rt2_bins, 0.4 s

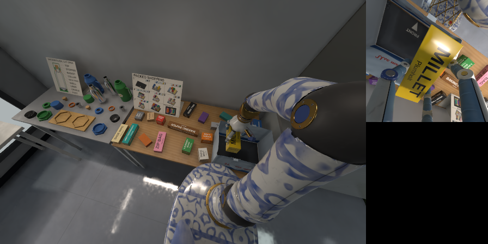R 389 -8 259, 0 1 -100, -3 100 1, 76, tips 0 -46 154, 39 24 153, -40 24 153. Base. Camera 9 169 847, 55 14 -83, 26 -97 0

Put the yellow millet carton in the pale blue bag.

0 137 56 117 128 129 125 145 128 128 128 128 128 128 128 128 128 128 128 128
